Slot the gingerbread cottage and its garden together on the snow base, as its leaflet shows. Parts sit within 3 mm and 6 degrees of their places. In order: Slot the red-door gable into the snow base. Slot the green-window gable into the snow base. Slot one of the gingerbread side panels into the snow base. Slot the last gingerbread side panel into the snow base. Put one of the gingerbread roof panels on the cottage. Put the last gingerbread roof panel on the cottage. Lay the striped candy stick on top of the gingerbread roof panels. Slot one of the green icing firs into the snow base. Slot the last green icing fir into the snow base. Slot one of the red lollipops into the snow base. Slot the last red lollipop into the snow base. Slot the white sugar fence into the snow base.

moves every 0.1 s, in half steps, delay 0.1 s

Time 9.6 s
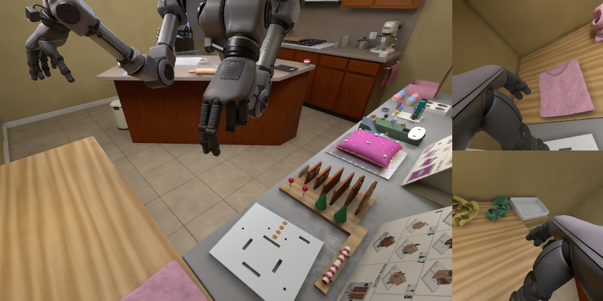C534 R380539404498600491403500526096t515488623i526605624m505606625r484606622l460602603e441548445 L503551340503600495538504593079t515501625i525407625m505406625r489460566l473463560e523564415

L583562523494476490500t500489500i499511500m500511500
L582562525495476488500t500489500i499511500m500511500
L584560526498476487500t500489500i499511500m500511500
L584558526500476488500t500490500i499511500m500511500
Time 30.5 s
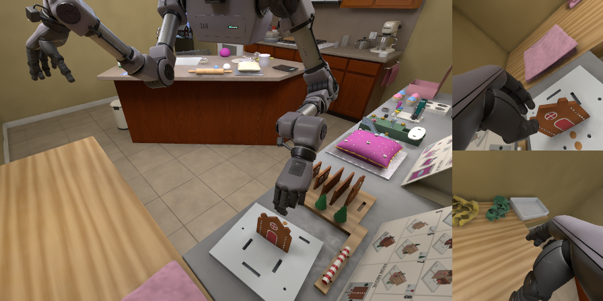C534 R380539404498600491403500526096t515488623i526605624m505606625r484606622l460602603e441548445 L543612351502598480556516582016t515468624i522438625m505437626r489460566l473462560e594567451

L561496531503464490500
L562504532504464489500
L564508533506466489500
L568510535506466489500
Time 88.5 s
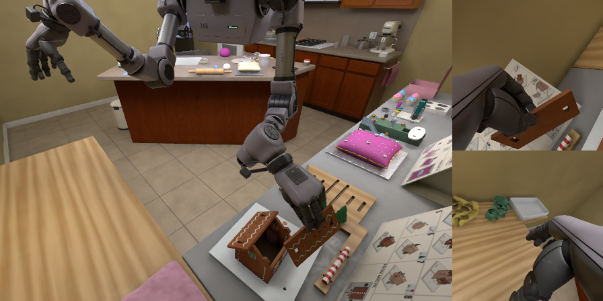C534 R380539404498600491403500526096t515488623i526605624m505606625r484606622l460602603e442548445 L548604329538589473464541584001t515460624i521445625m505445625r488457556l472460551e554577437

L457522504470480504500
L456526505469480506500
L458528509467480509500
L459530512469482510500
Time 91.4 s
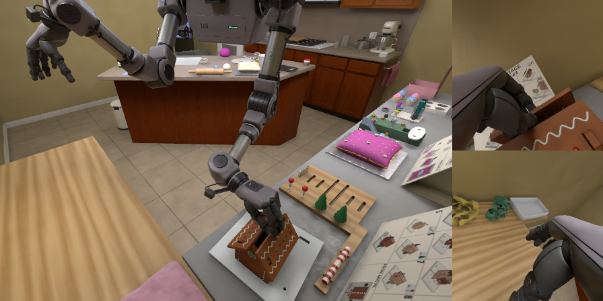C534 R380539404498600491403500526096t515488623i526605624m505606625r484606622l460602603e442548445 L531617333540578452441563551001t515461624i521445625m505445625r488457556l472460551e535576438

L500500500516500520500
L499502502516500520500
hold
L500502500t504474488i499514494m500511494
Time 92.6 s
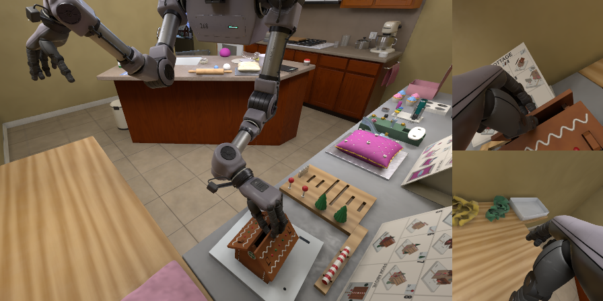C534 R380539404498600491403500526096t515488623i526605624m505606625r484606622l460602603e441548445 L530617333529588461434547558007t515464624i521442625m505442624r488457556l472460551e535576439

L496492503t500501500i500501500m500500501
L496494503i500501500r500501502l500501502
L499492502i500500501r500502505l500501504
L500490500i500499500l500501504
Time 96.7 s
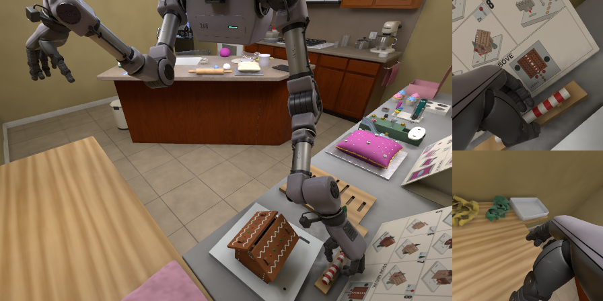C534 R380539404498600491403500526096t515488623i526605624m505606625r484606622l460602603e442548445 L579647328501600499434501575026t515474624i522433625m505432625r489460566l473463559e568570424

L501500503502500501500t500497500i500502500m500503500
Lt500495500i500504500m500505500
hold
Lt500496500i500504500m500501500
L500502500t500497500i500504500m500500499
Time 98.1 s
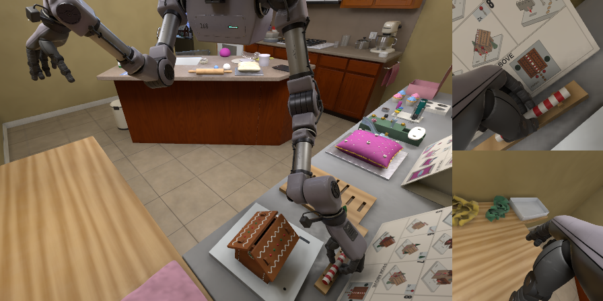C534 R380539404498600491403500526096t515488623i526605624m505606625r484606622l460602603e441548445 L579647328500600500433500575013t515466624i522438625m505438624r489460562l473462556e568570424

L500496500l500499499
L500488500
L500476500t500494498i500504499m500501500r500500499l500500499
L501466498t500493498m500502500
L501470498t501492498i500505499m500503499r500499498l500499498
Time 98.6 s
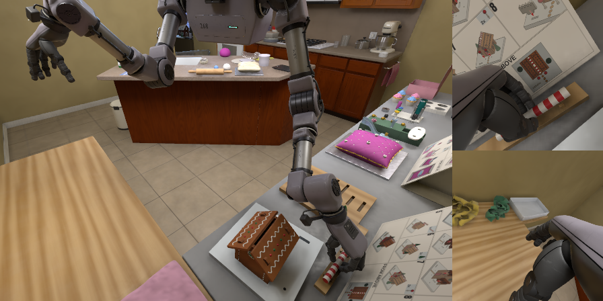C534 R380539404498600491403500526096t515488623i526605624m505606625r484606622l460602603e441548445 L579644328500600500434500575012t515465624i522439625m505438624r489459561l473462555e570570425

Lt501492498i500506499m500504499r500499498
Lt502490497i499507498m500505498r500499498l500499498
Lt502489497i499508498m500506498r500499498l500499498
Lt502488496r500499498
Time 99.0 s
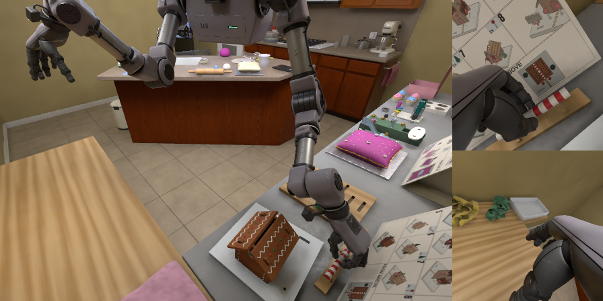C534 R380539404498600491403500526096t515488623i526605624m505606625r484606622l460602603e441548445 L579641328500600500434500575011t515465624i522439626m505438624r488458559l472461553e572570426

L492492502
L479478505498498499500
L458462506498496499500
L436450508499494497500
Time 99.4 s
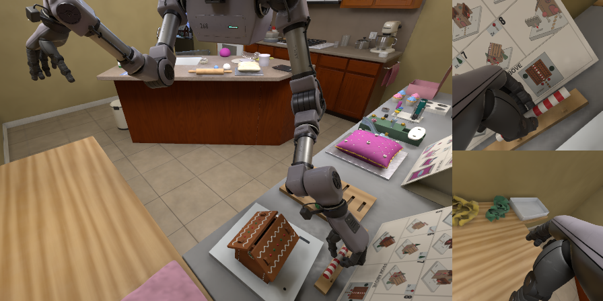C534 R380539404498600491403500526096t515488623i526605624m505606625r484606622l460602603e441548445 L577638328501600499433501574011t515465624i522439626m505439624r488457557l472460552e572571427

L423438508497494496500
L419432510497494496500
L419430510499492497500
L415432510499490497500
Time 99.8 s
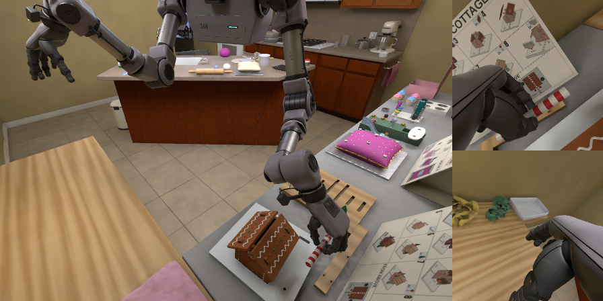C534 R380539404498600491403500526096t515488623i526605624m505606625r484606622l460602603e442548445 L562626331503600497430504571011t515465624i522439626m505439624r488457557l472460552e564573429

L407444511497490496500
L399458513497490494500
L400472516498492495500
L413482514497492496500
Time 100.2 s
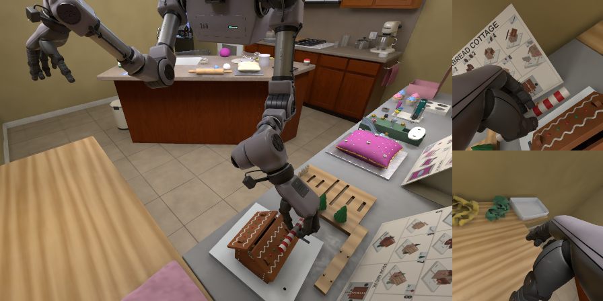C534 R380539404498600491403500526096t515488623i526605624m505606625r484606622l460602603e442548445 L542613333506600495425508566011t515465624i522439626m505439624r488457557l472460552e546575430

L435494510497494496500
L459510507
L480514503
L493508501
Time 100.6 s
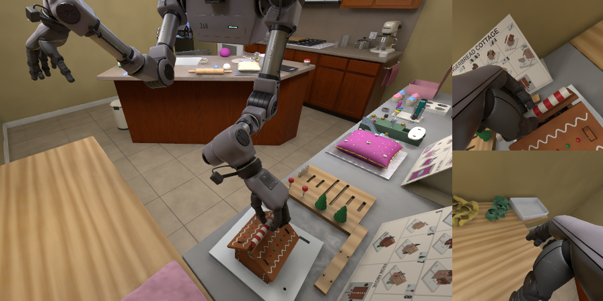C534 R380539404498600491403500526096t515488623i526605624m505606625r484606622l460602603e442548445 L528612336509599494423511562011t515465624i522439626m505439624r488457557l472460552e533573431

hold
hold
hold
L503506499501498498500
L503510499
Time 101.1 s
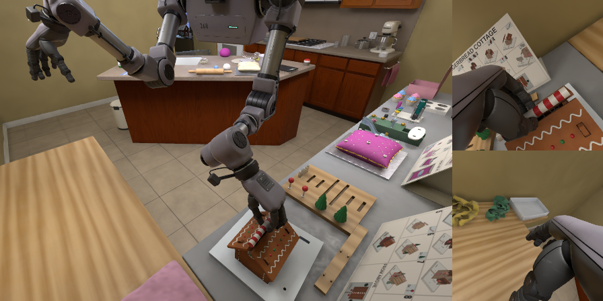C534 R380539404498600491403500526096t515488623i526605624m505606625r484606622l460602603e442548445 L527613336509599494423510563011t515465624i522439626m505439624r488457557l472460552e532573431

L500512500
L500512500
L500510500
L500506500t501491498i500506498m500504499r500500499l500500499
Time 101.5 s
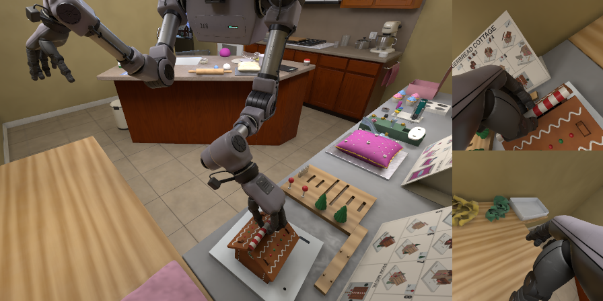C534 R380539404498600491403500526096t515488623i526605624m505606625r484606622l460602603e441548445 L527615336510599495422511562011t515465624i522439626m505439624r488457557l472460552e532573430

Lt500497499i500502499m500501499
Lt500501500i500499500m500499500r500500501l500500501
L500500500r500500501l500500501
Li500499500m500499500
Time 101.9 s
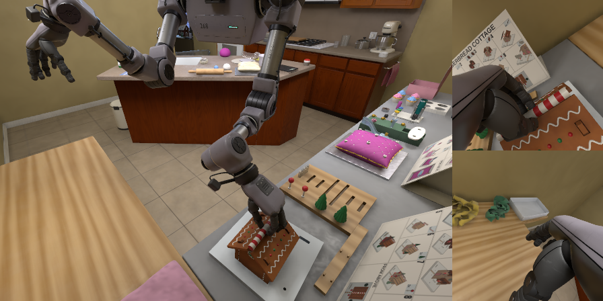C534 R380539404498600491403500526096t515488623i526605624m505606625r484606622l460602603e441548445 L527616336510599495422511562012t515466624i522439626m505438624r488457556l472460551e532573430

Lt500501500i500499500m500499500
Lt500503500i500497500m500497500
Lt500504500i500497500m500496500
Li500496500m500497500r500501502l500501502
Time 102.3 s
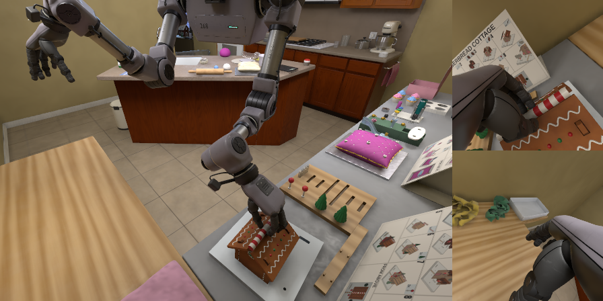C534 R380539404498600491403500526096t515488623i526605624m505606625r484606622l460602603e442548445 L527616336510599495422511562016t515468624i522437626m505437624r488457557l472460552e532573430

Lt500503500r500501505l500501504
Li500499500m500500501r500502507l500501504
Lr500502506l500501504
Ll500501504
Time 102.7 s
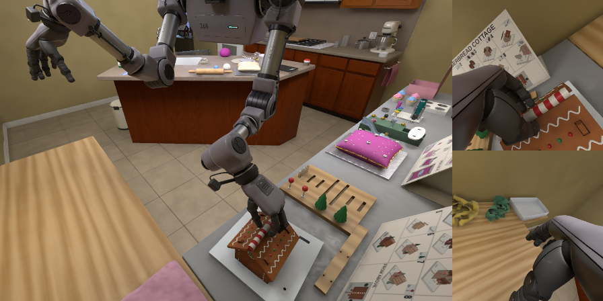C534 R380539404498600491403500526096t515488623i526605624m505606625r484606622l460602603e442548445 L527616336510599495422511562023t515471624i522433626m505434625r488458561l473461555e532573430

Lt500501500r500501502l500501503
hold
L500498500r500500501
L504482502502502501500
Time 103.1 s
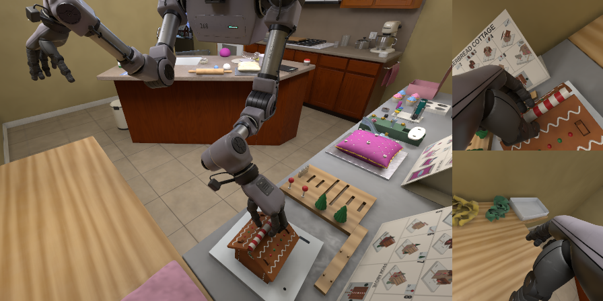C534 R380539404498600491403500526096t515488623i526605624m505606625r484606622l460602603e442548445 L527616336510599495422511562024t515472624i522433626m505434625r489460565l473462559e532573430

L512466507501504503500
L540468522499508506500
L569476540499512511500t500502501i500498500m500498500
L589484549498516512500t500506501i501495500m500495500
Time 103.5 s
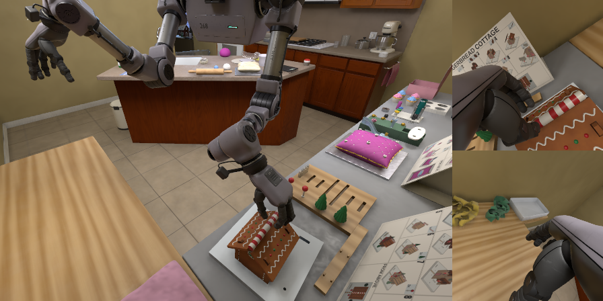C534 R380539404498600491403500526096t515488623i526605624m505606625r484606622l460602603e441548445 L533610339506600494425508565024t515473624i522433626m505434625r489460566l473462559e537575433

L592492548497518514500t500507500i501494500m500493500
L595508543495518513500m500495500
L594522536494516511500
L595532531495516509500
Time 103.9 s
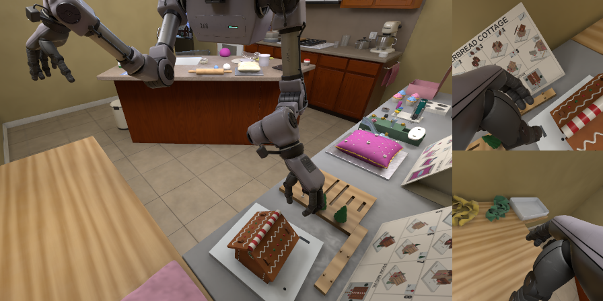C534 R380539404498600491403500526096t515488623i526605624m505606625r484606622l460602603e441548445 L553610349495599491433503575037t515479624i523428626m505427625r489460566l473462559e565577446

L596536532495516509500
L595534534495514509500
L598532538494514511500
L598528538494514511500
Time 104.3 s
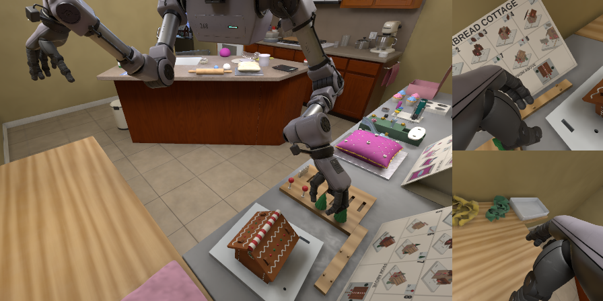C534 R380539404498600491403500526096t515488623i526605624m505606625r484606622l460602603e441548445 L574618356487599488442502582037t515480624i523427626m505427625r489460566l473462559e599564455

L593526538496516511500
L583524536496514511500
L569522531497512510500
L547522523499508506500
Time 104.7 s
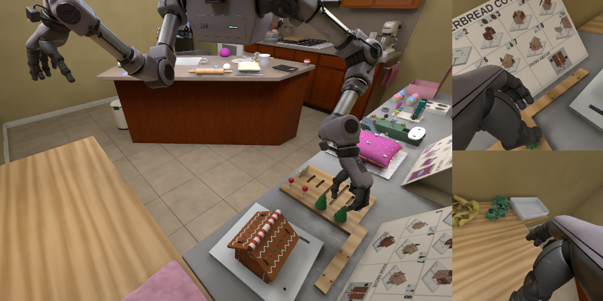C534 R380539404498600491403500526096t515488623i526605624m505606625r484606622l460602603e441548445 L592623364478597487452501587037t515480624i523427626m505427625r489460566l473462559e623538454

L524520511500506504500
L509514505
hold
hold
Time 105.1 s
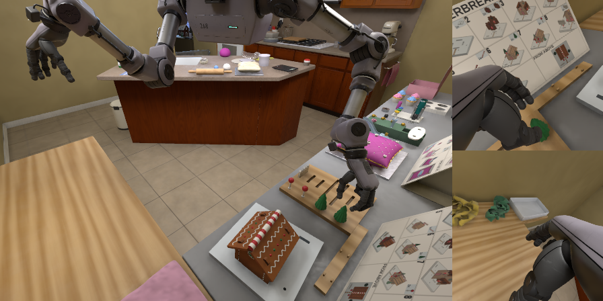C534 R380539404498600491403500526096t515488623i526605624m505606625r484606622l460602603e441548445 L597627367475596488455500589037t515480624i523427626m505427625r489460566l473462559e626533454

hold
L501516498
L501532498502498501500
L497542501
L500542500500500500500
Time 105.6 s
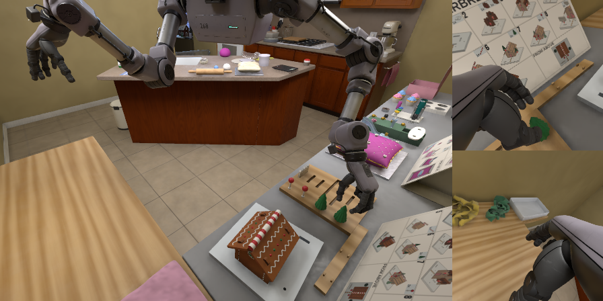C534 R380539404498600491403500526096t515488623i526605624m505606625r484606622l460602603e442548445 L597630366475596488454499589037t515480624i523427626m505427625r489460566l473462559e623538457

L500534500
L500520500
L500508500
hold
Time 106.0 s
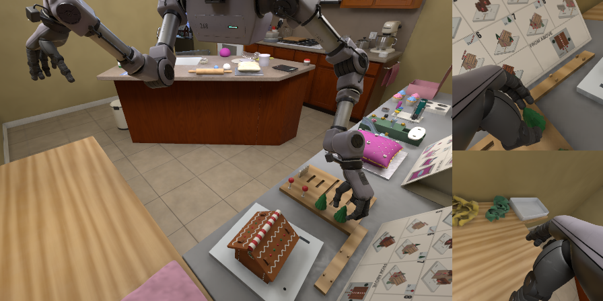C534 R380539404498600491403500526096t515488623i526605624m505606625r484606622l460602603e442548445 L597637366475596488455499589037t515480624i523427626m505427625r489460566l473462559e617546460

hold
L500500500t500498500i500503500m500502500
Lt500495500i499506500m500505500
Li499506500m500505500
Lt500496500i499507499m500505500
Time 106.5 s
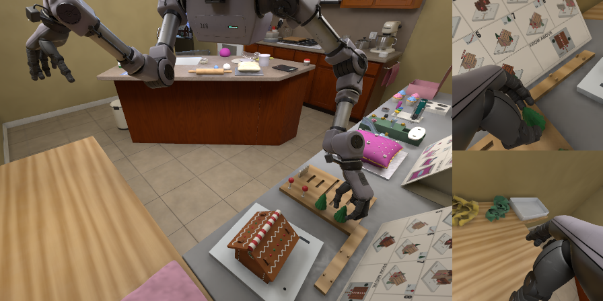C534 R380539404498600491403500526096t515488623i526605624m505606625r484606622l460602603e442548445 L597638366475596488455499589031t515477624i522431626m505430625r489460566l473462559e617547460

Lt500496500i499507499m500505500
Lm500505500
Lt500497500i500504500m500505500
Lt500496500i500504500m500505500
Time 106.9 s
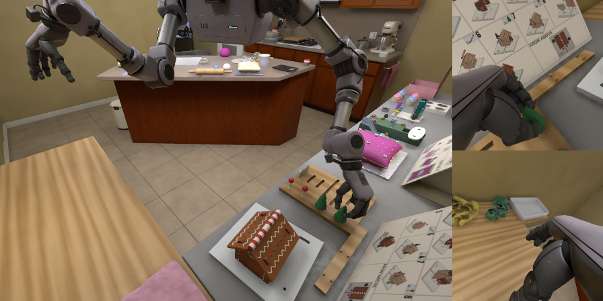C534 R380539404498600491403500526096t515488623i526605624m505606625r484606622l460602603e441548445 L597638366475596488454499589020t515473624i522439625m505436625r489460566l473462559e617547460

Lt500496500m500505500
Lt500501500i500504500m500501500
Lt501496499i500501500m500503499
Lt501488497i500504498m500505497r500500498l500500498
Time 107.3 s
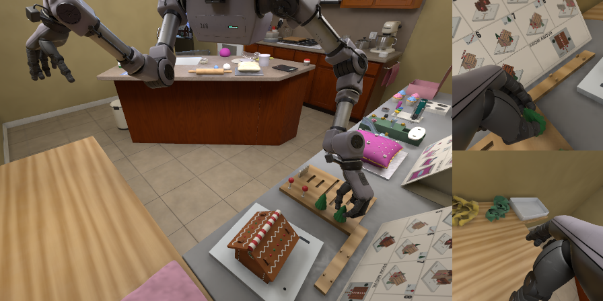C534 R380539404498600491403500526096t515488623i526605624m505606625r484606622l460602603e441548445 L597637366475596488454499589017t515473625i521441625m505439626r489460566l473462559e617547460

Lt502480494i500506497m500508496r500500497
Li499508497m500509496l500500497
Lr500500497
Lm500511496r500500497l500500498
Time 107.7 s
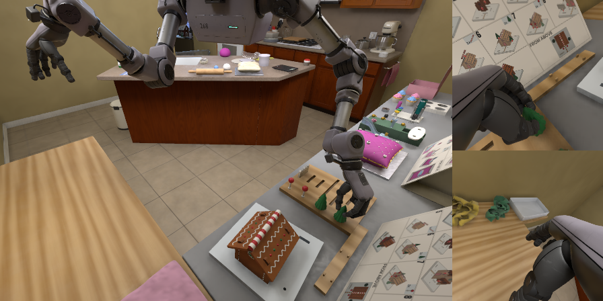C534 R380539404498600491403500526096t515488623i526605624m505606625r484606622l460602603e441548445 L597638366475596488455499589014t515469624i521441625m505438626r489460563l473462557e617547460

Lt501489497i500506498m500508497l500500498
L500492500r500500497l500500498
L500482500l500500498
L500470500r500499497l500499498
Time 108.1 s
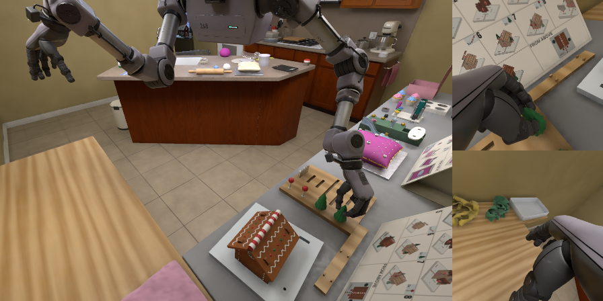C534 R380539404498600491403500526096t515488623i526605624m505606625r484606622l460602603e442548445 L597636366475596488454499589015t515470624i521441625m505439626r489460560l473462554e617546460

L500468500
L500478500
Lt500488497r500499499l500499498
hold
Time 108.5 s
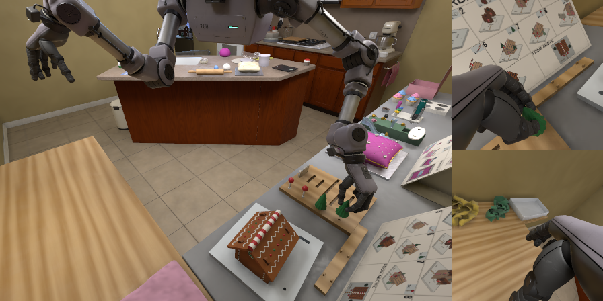C534 R380539404498600491403500526096t515488623i526605624m505606625r484606622l460602603e441548445 L597631366475596488454499589015t515470624i521441625m505439626r488459557l473461553e622539457

hold
L489494487500506500500r500499499l500499499
L473488474500514500500
L456488455498522499500
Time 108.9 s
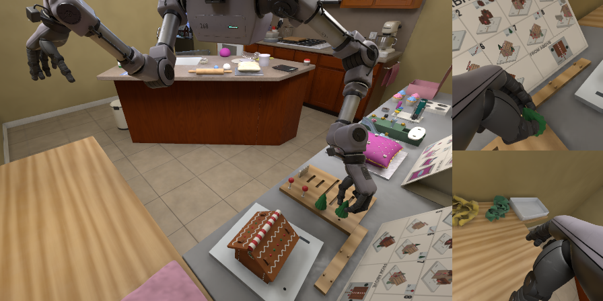C534 R380539404498600491403500526096t515488623i526605624m505606625r484606622l460602603e441548445 L595630365475596489457499590015t514470624i521442625m505439626r488458556l472460551e622540457

L441490440498528499500
L431492430498532499500t502487496m500508496
L431494426499532497500t502485496i499507498m500509496
L433496422499534497500t502483495m500510496
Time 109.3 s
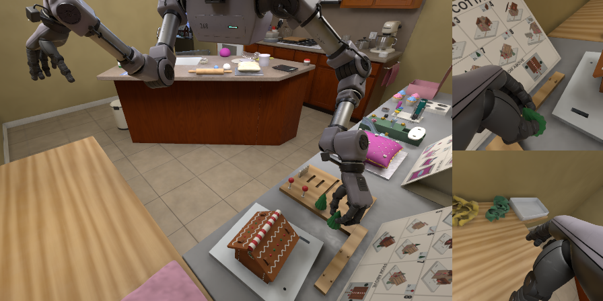C534 R380539404498600491403500526096t515488623i526605624m505606625r484606622l460602603e442548445 L583628352473596494477500597014t515470624i521442625m505439626r488457556l472460550e616548451

L432496419499536497500t501482494i499508497
L436496417497534496500m500510495
L436500417497534496500
L432502424497534496500
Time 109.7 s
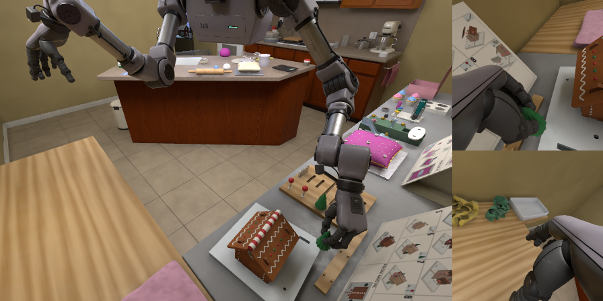C534 R380539404498600491403500526096t515488623i526605624m505606625r484606622l460602603e442548445 L568628334474596499502501600014t515469624i521442625m505439626r488457556l472460550e602559438

L421502432499536497500
L416504438499536497500
L417504443498534499500
L425504450500530500500
